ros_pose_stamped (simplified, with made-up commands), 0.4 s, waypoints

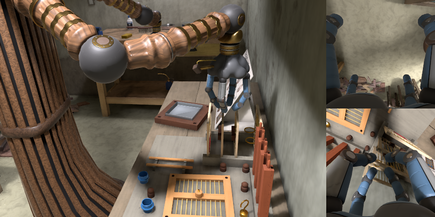R 711 -247 251, -1 0 -100, 41 91 0, 33, tips 0 -27 179, 27 0 179, 0 26 179, -27 0 179. L 366 939 107, 0 0 -100, 67 -74 0, 195, tips 0 110 179, 110 0 179, 0 -110 179, -110 0 179. Camera 584 -1123 673, -9 89 -44, 100 7 -7
right_pose: {position: {x: 0.7110, y: -0.2473, z: 0.2514}, orientation: {x: -0.210, y: -0.978, z: 0.000, w: 0.004}}
right_gripper: {position: 0.0333}
right_thumb: {thumb_x: 0.0000, thumb_y: -0.0266, thumb_z: 0.1790}
right_index: {index_x: 0.0269, index_y: 0.0003, index_z: 0.1789}
right_middle: {middle_x: 0.0001, middle_y: 0.0263, middle_z: 0.1786}
right_ring: {ring_x: -0.0268, ring_y: 0.0003, ring_z: 0.1789}
left_pose: {position: {x: 0.3657, y: 0.9385, z: 0.1066}, orientation: {x: -0.933, y: -0.359, z: 0.000, w: 0.001}}
left_gripper: {position: 0.1954}
left_thumb: {thumb_x: 0.0000, thumb_y: 0.1097, thumb_z: 0.1789}
left_index: {index_x: 0.1098, index_y: 0.0000, index_z: 0.1788}
left_middle: {middle_x: 0.0000, middle_y: -0.1098, middle_z: 0.1788}
left_ring: {ring_x: -0.1098, ring_y: 0.0000, ring_z: 0.1788}

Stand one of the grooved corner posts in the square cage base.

right_pose: {position: {x: 0.7860, y: -0.3894, z: 0.2773}, orientation: {x: -0.080, y: -0.997, z: 0.000, w: 0.002}}
right_gripper: {position: 0.0338}
right_index: {index_x: 0.0269, index_y: 0.0004, index_z: 0.1784}
right_middle: {middle_x: -0.0001, middle_y: 0.0266, middle_z: 0.1793}
right_ring: {ring_x: -0.0269, ring_y: 0.0003, ring_z: 0.1789}
left_pose: {position: {x: 0.3658, y: 0.9384, z: 0.1067}, orientation: {x: -0.933, y: -0.359, z: 0.000, w: 0.001}}
